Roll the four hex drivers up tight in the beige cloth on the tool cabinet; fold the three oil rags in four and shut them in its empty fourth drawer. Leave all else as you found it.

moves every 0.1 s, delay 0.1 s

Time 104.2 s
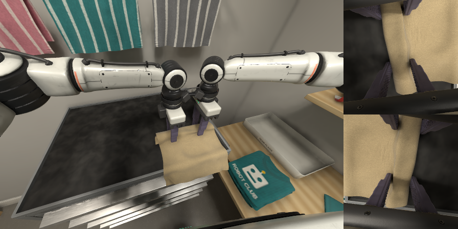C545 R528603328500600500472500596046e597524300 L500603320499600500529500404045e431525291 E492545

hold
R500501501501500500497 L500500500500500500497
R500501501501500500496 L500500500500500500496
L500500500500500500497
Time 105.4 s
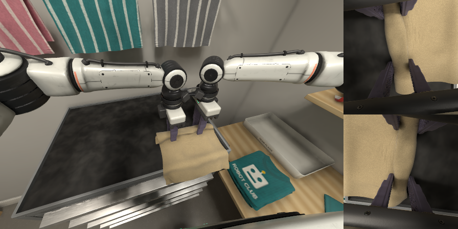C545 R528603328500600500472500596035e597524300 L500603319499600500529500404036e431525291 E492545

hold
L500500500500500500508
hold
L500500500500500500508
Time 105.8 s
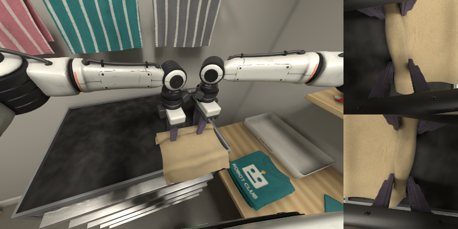C545 R528603328500600500472500596032e597524300 L500603319499600500529500404034e431525291 E492545

L500500501500500500508
hold
L500500500
hold
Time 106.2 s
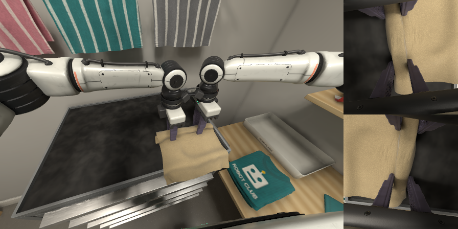C545 R528603328500600500472500596032e597524300 L500603320499600500529500404032e431525291 E492545

hold
R500501501500500500497 L500500500500500500497
R500501501500500500508
L500500500500500500497
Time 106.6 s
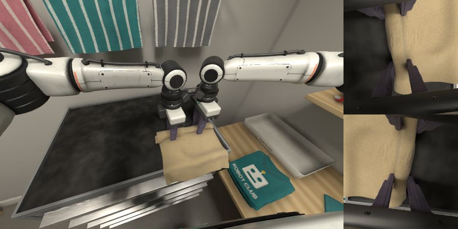C545 R528603328500600500472500596032e597524300 L500603319499600500529500404029e431525291 E492545

R500501500
R500501500500500500497 L500501501500500500497
hold
L500501500500500500497
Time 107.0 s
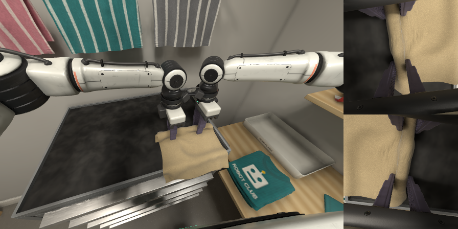C545 R528603328500600500472500596029e597524300 L500603320500600500529500404024e431525291 E492545

R500501500500500500497
L500500500500500500497
R500502500500500500497
hold
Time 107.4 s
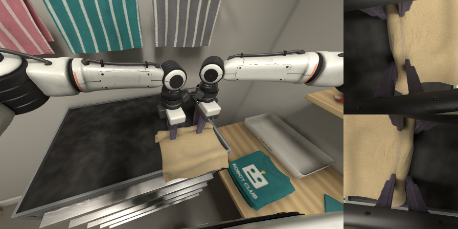C545 R528603328500600500472500596024e597524300 L500603319500600500529500404021e431525291 E492545

hold
hold
hold
hold
hold
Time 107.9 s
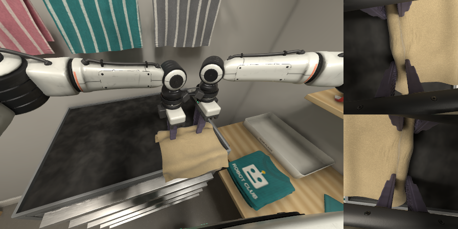C545 R528603328500600500472500596024e597524300 L500603319500600500529500404021e431525291 E492545

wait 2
R501498501 L500497501
R501492501500499500500 L499492502
R500484502500499500497 L499483503500500500497e500489498
R499477504500499500500 L498476504e499486497
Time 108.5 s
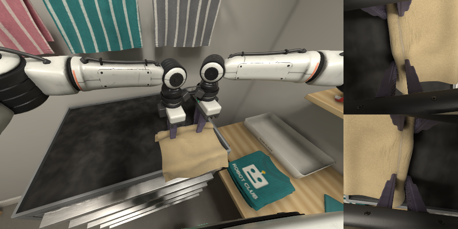C545 R528601328500600500471500596022e597523300 L500600320500600500529500404019e431523291 E492545

R498473506 L498473506e500487497
R498473508 L498474508e503489498
R497474510500500500497 L498475510e503490498
R497475512 L497475511500500500497e503490498
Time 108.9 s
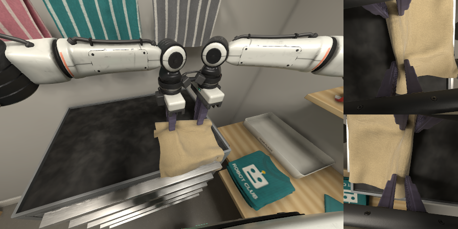C545 R527589331500600500471500596017e595518300 L499589323500600500529500404018e432518290 E492545

R496478512500500500497 L496477511e503491498
R497487507 L498486507e503495499
R499496502500500500497 Le502499500
hold
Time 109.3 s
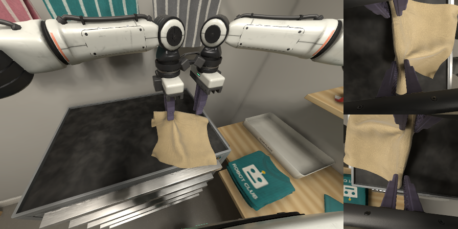C545 R526581335500600500471500596011e593516300 L498581327500600500529500404017e433515289 E492545

R500500500500500500513 L500500500
R500501500 L500501500
R499502500500500500540 L500502500
R499505500500500500540 L499506500
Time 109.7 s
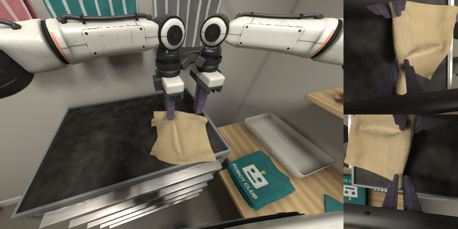C545 R526581335500600500471500596011e593516300 L498581327500600500529500404017e433515289 E492545

R499507500500501500540 L498510500
R499509500500501500530 L498513500
R499509500 L499513500
R499510500 L499513500
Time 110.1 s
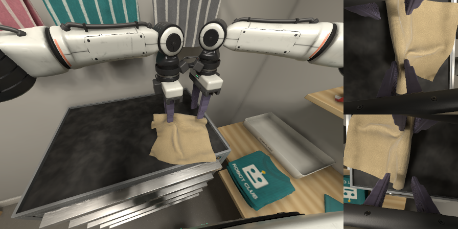C545 R526584335500600500471500596051e593517301 L497585326500600500529500404017e432517290 E492545

R499510499 L498513500
R499509499 L498513500
R500509500 L498512500
R500509501 L498512499
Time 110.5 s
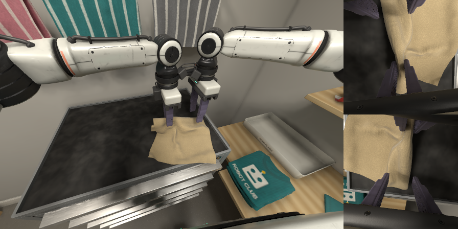C545 R525588335500600500471500596056e592519301 L496591327500600500529500404017e431520290 E492545

R500509500 L498513500
R500510500 L498513500
R500510500 L498513500e500503501
R500508500 L499510500
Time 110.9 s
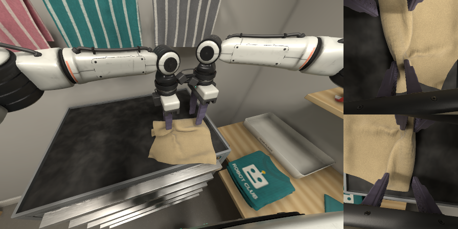C545 R525593335500600500471500596056e592522302 L495597326500600500529500404017e430524291 E492545

R500505500 L499506500
L499504500
hold
L500502500
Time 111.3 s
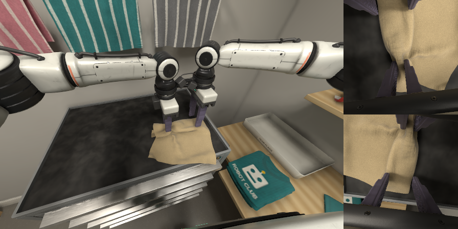C545 R525595335500600500471500596056e592522302 L495599327500600501529500404017e429524291 E492545

hold
hold
hold
hold
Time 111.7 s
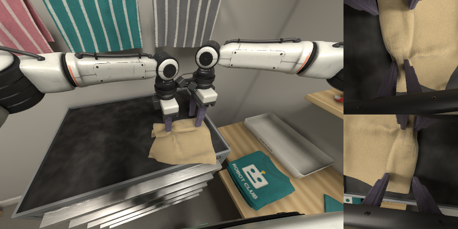C545 R525595335500600500471500596056e592522302 L495600327500600501529501404017e429524291 E492545

hold
L500502500499500500517
hold
hold
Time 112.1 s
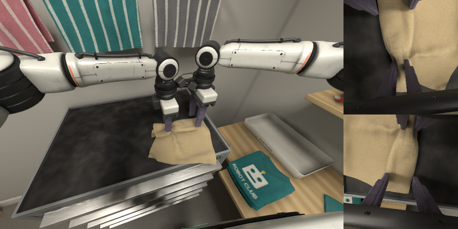C545 R525595335500600500471500596056e592522302 L495600327500600500529500404017e430524291 E492545

hold
hold
hold
R500497499 L500496500
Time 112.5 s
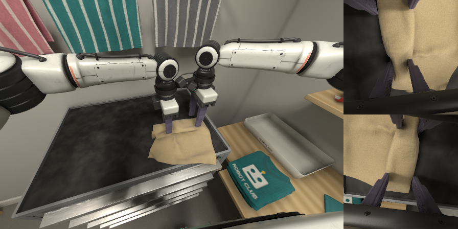C545 R525595335500600500471500596056e592522302 L495600327500600500529500404034e430525291 E492545

R500493498500499500497 L500491500
R501491495500496500500 L500483500
R502493492500492500500 L499479499
R502496490500489500500 L500482499501502500500
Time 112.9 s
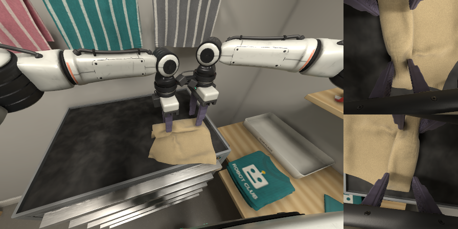C545 R525592333500600500467500594053e594521301 L495595327500600500529500404034e429522290 E492545

R502499490500486500497e506496496 L499489499501505500500
R502500489500485500500 L498494497500510500500
R502500488500485500497 L497496494499513500500
R502501487500484500500 L496497491500515500500
